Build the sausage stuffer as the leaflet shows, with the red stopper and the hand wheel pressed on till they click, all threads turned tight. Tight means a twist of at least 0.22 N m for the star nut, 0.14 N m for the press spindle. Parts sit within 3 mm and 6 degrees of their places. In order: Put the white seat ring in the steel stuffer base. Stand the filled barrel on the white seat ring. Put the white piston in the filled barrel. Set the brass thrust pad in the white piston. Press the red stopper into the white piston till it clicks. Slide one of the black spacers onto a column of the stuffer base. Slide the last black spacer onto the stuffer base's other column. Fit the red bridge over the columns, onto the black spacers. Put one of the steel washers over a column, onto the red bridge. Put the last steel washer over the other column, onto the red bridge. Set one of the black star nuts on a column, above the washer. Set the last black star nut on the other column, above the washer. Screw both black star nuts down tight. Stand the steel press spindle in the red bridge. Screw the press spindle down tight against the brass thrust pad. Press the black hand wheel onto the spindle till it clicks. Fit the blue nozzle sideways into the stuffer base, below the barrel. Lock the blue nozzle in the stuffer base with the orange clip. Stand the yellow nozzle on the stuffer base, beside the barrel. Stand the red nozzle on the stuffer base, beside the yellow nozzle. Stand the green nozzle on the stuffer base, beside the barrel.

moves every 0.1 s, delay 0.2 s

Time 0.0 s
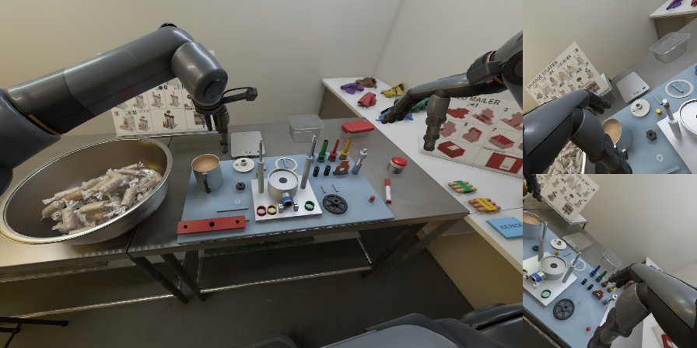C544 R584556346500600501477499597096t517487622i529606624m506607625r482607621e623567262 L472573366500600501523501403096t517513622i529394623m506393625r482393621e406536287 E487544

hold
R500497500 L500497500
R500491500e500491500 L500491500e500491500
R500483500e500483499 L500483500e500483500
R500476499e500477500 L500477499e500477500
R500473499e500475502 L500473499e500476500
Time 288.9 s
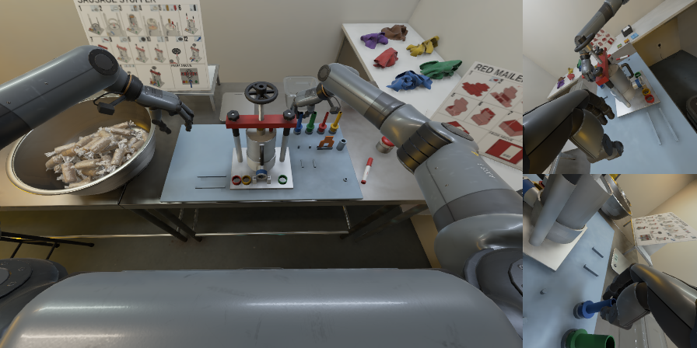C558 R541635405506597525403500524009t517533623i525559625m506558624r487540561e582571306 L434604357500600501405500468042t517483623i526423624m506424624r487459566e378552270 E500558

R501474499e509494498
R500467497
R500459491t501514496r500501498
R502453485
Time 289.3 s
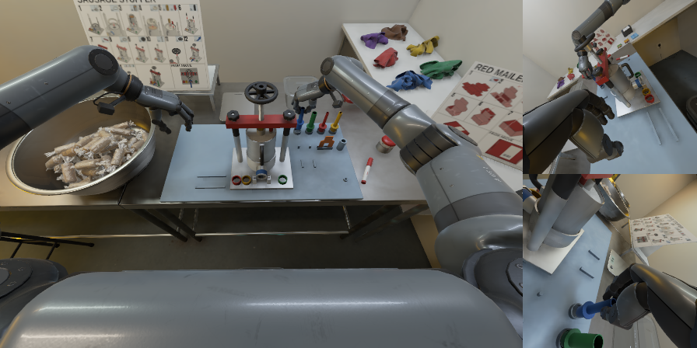C558 R541625405507596525403500524009t517533623i525559624m506558624r487541558e585569305 L434604357500600501405500468042t517482623i526423624m506424624r487459566e378552270 E500558

R503452478502500500500t501515495r500501499
R503454471506500500500t502517494i499491497m500493497
R504457465510499499500t502519493i499490496m500492496r500501500e541488471
R504460462513498499500e541487465
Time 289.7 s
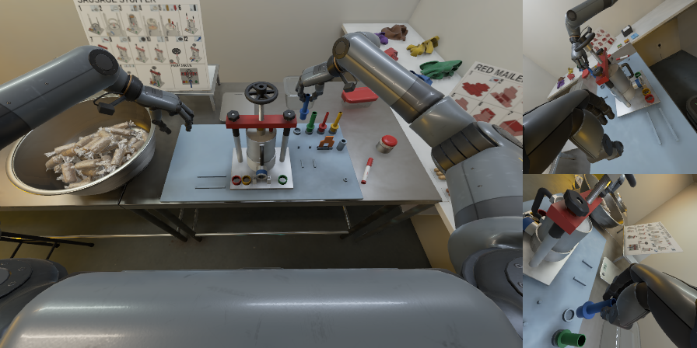C558 R542605396507595530403499524009t516533623i525559624m506559624r486542556e599565298 L434604357500600501405500468042t517483623i526423624m506424624r487459566e378552270 E500558

R504463459515498499500e539487460
R503466457515499499500e535485458
R503469454515499499500
R504472453515498500500
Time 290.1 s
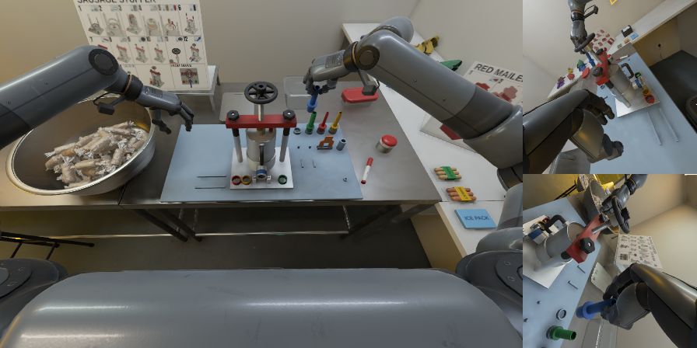C558 R544588380508586550402496522009t516534623i525559624m506559624r486543556e615559282 L434604357500600501405500468042t517483623i526423624m506424624r487459566e378552270 E500558

R504476451514498500500
R504481450514499499500
R501492460511499499500
R498502473508499499500
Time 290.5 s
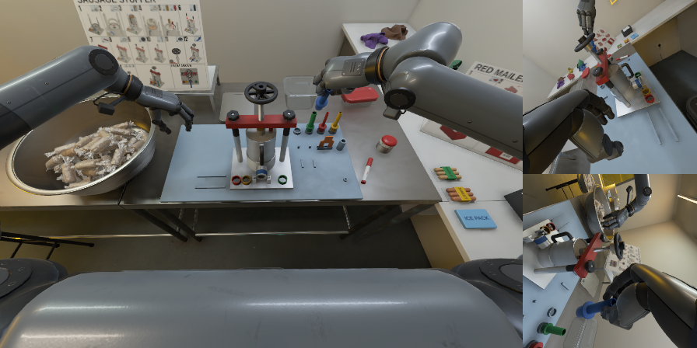C558 R546576360508573568402493519008t516534623i525559624m506559624r486543556e626545259 L434604357500600501405500468042t517483623i526423624m506424624r487459566e378552270 E500558

R499506484507500500500e499475479
R499509486506500500500e495462482
R494518485506498500500e497481491
R489526484507498500500e504520498
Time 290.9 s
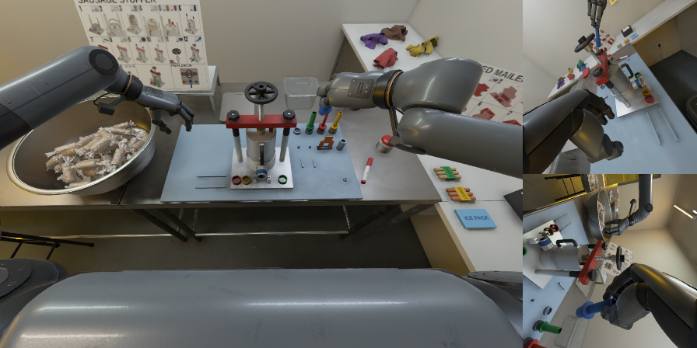C558 R545578350508565575402492517008t516534623i525559624m506559624r486543556e626532248 L434604357500600501405500468042t517483623i526423624m506424624r487459566e378552270 E500558

R489529487508499500500e509546499
R488534485511499499500e506566494
R483541481513498499500e499586483
R478543475515498500500e486595470
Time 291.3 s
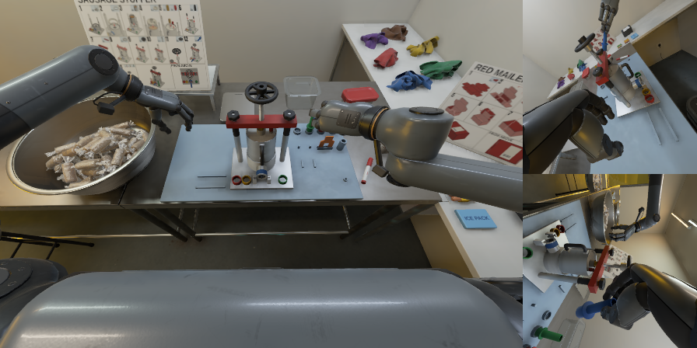C558 R540590344506556583401490514008t516534623i525559624m506559624r486543556e628548246 L434604357500600501405500468042t517483623i526423624m506424624r487459566e378552270 E500558

R475540470516499499500
R476536468515499499500
R478529470514499500500
R481525472512499500500
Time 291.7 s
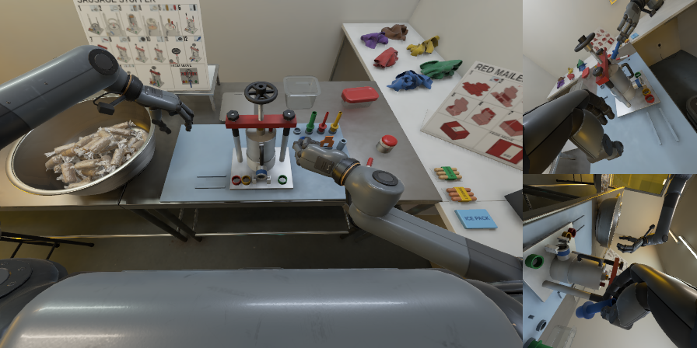C558 R530607332505536593401488510008t516534623i525559624m506559624r486543556e618585228 L434604357500600501405500468042t517483623i526423624m506424624r487459566e378552270 E500558

R482523473511499499500t503518494m500491496
R483522474510498499500e402521423
R484521475509499500500e403502437
R481523471511499500500e413486452
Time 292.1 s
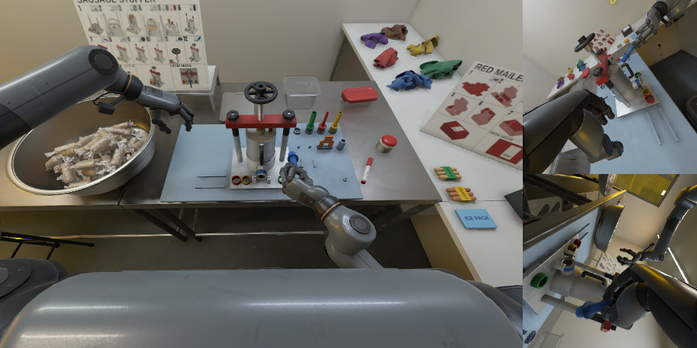C558 R523616322505522597401488508009t517533623i525559624m506559624r486543556e595600204 L434604357500600501405500468042t517482623i526423624m506424624r487459566e378552270 E500558

R477527466514499500500e431479466
R475530464515499500500e454481479
R474531463516499500500e476488490
R474532466516499499500e492499500
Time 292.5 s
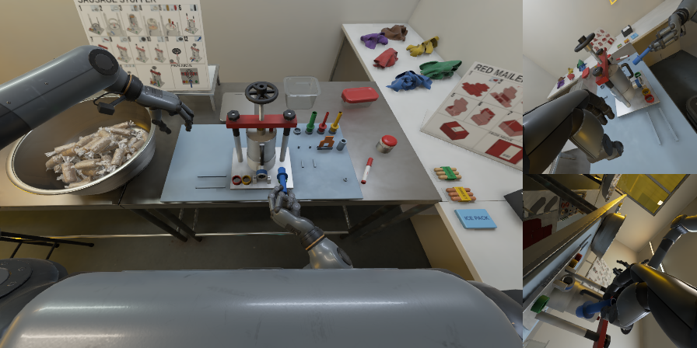C558 R515626309503505600401487504009t517533623i525559624m506558624r486543556e558596181 L434604357500600501405500468042t517483623i526423624m506424624r487459566e379552270 E500558

R474534471515499499500e502510508
R478532484512499499500e508520518
R484529499510499499500e511526525
R490522513506499499500e511525527
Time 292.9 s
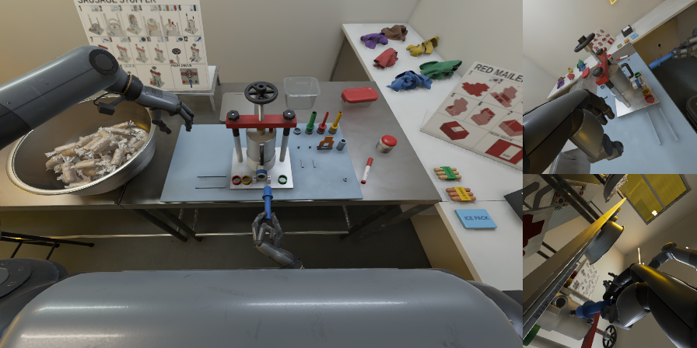C558 R503640295502480598401486499009t517533623i525559624m506558624r486543556e553598183 L434604357500600501405500468042t517483623i526423624m506424624r487459566e378552270 E500558

R496515520e511521525
R499510523e510517522
R499509523e510515522
R499508521e510514522
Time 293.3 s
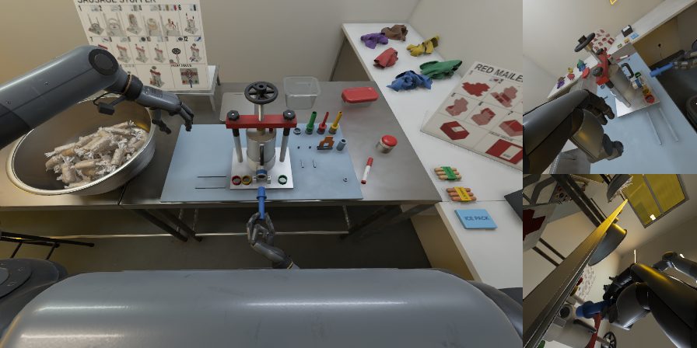C558 R500648302501475597401487498009t517533623i525559624m506558624r486543556e557607193 L434604357500600501405500468042t517483623i526423624m506424624r487459566e378552270 E500558

R500507519e509512520
R500505513500500500500e506507513
R500502505e502503506
Re501500501
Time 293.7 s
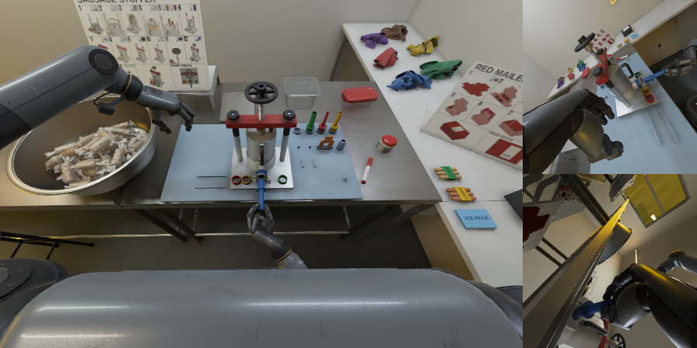C558 R500651309501475597401487498009t517533623i525559624m506558624r486543556e560611200 L434604357500600501405500468042t517483623i526423624m506424624r487459566e378552270 E500558

hold
hold
R501499501
R502498501499499500500
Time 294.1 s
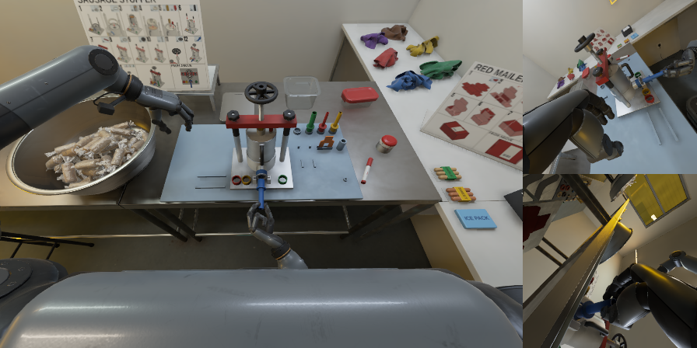C558 R500651310501475597401487498009t517533623i525559624m506558624r486543556e561612202 L434604357500600501405500468042t517483623i526423624m506424624r487459566e378552270 E500558

R502497501
R501497501
R501498503
R501499505
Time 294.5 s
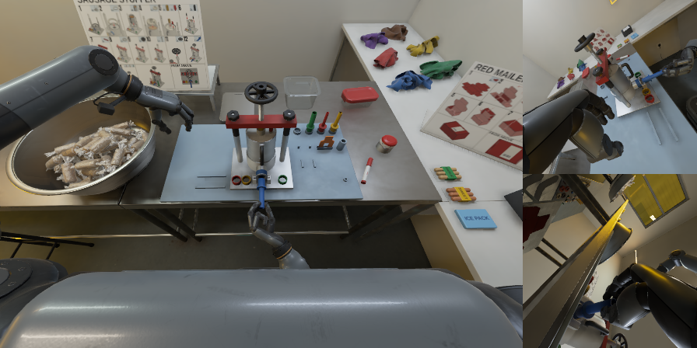C558 R500650310500476597401487497009t517533623i525559624m506558624r486543556e562612201 L434604357500600501405500468042t517482623i526423624m506424624r487459566e378552270 E500558

R500500505
R500500504
R500500504
R500500504
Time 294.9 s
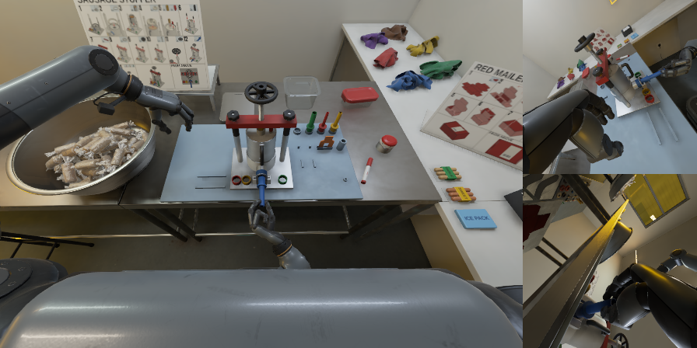C558 R500650312500476597401487497009t517533623i525559624m506558624r486543556e562613202 L434604357500600501405500468042t517483623i526423624m506424624r487459566e378552270 E500558

R500500504
R500500505
R500500506
R500500506
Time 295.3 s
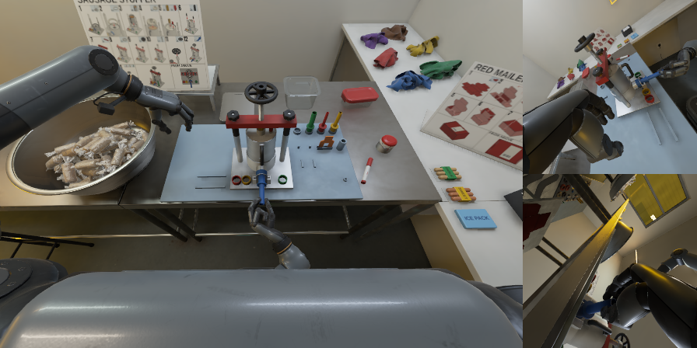C558 R500650314500476597401487497009t517533623i525559624m506558624r486543556e562613204 L434604357500600501405500468042t517483623i526423624m506424624r487459566e378552270 E500558

R500500505
R500499505
R500499506
R500500506
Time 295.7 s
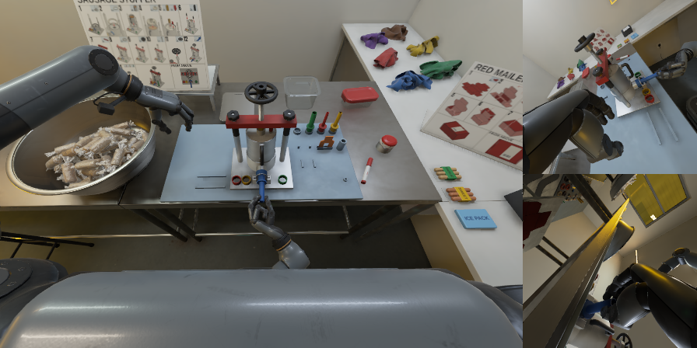C558 R500650316500476597401487497009t517533623i525559624m506558624r486543556e561614205 L434604357500600501405500468042t517483623i526423624m506424624r487459566e378552270 E500558

R500500506
R500500505
R500500505
R500500505t502515495i499491497m500493497
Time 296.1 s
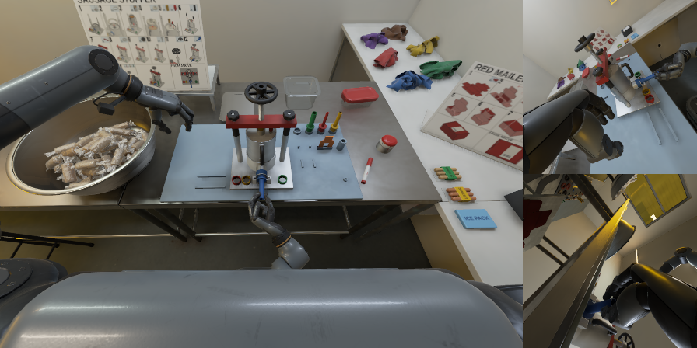C558 R500650319500476597401487497009t517533623i525559624m506558624r486543556e561615207 L434604357500600501405500468042t517483623i526423624m506424624r487459566e378552270 E500558

R500500504t501506498i500496499m500497499
R500500503t500499500i500501500m500501500
Rt500499500i500501500
Rt500499500i500502500m500502500
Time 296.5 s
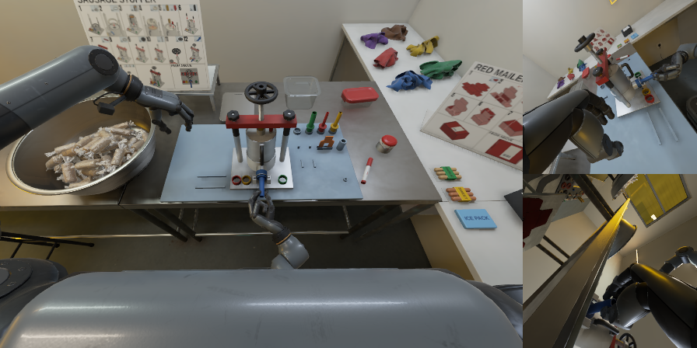C558 R500650321500476597401487497011t517532623i525560625m506559624r486543556e561615209 L434604357500600501405500468042t517483623i526423624m506424624r487459566e378552270 E500558

Rt500498500i500502500m500502500
Rt500496500i500505500m500505500
Rt500491500i501510500m500510500r500499504
Rt500493500m500509500r500499505
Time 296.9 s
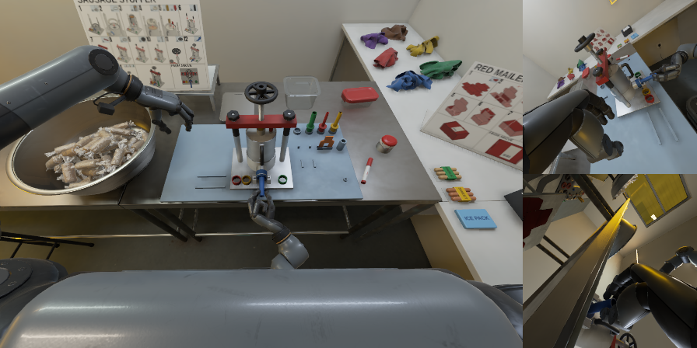C558 R500650321500476597401487497016t517529623i525563625m506562624r486543556e561616209 L434604357500600501405500468042t517483623i526423624m506424624r487459566e378552270 E500558

Rr500499505 Lt499502501i500498501m500502499
Rr500499505 Lt499510501i501489502m500515491
Rr500499505 Lt500521500i502479501m500527475
Rr500499504 Lt500526498i502477499m500526463
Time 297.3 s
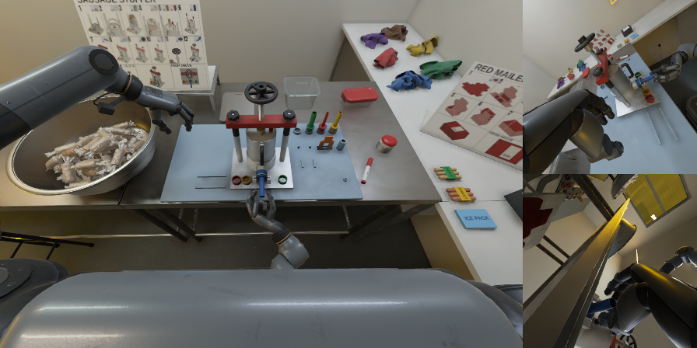C558 R500650321500476597401487497032t517523623i526571625m506571624r487542562e561615209 L434604357500600501405500468045t517486624i527419626m506429622r487459566e378552270 E500558

Lt501521497i502483497m500516466
Lt500511498
Lm500503491
Lm500501494
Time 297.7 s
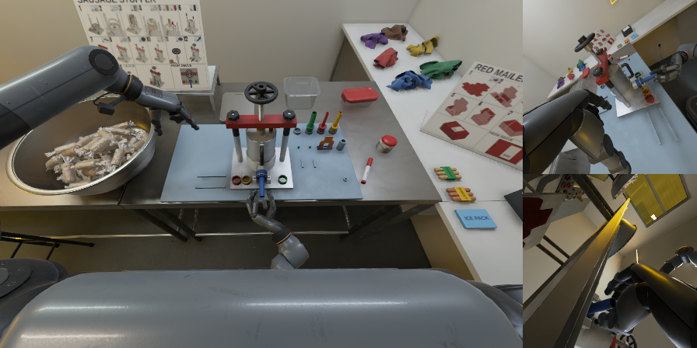C558 R500650321500476597401487497032t517522623i526571625m506571624r487541566e561615209 L434604357500600501405500468070t517512622i529396624m506456581r487459566e378552270 E500558

Lm500500495
Lm500499497
hold
hold
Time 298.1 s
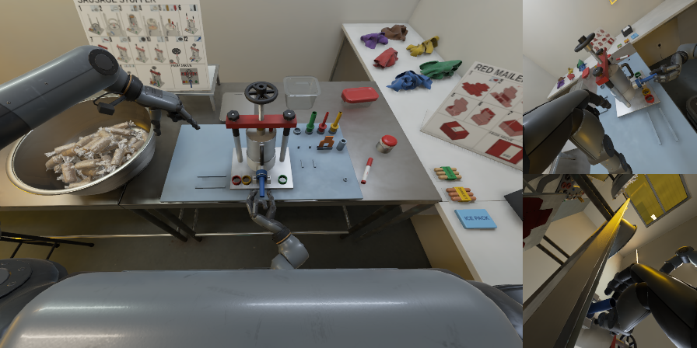C558 R500650321500476597401487497032t517522623i526571625m506571624r487541566e561615209 L434604357500600501405500468071t517513622i529395624m506456575r487459566e378552270 E500558

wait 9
R500500499
hold
hold
hold
R500499498
R500499489
R502500480t500502500i500498500m500498500
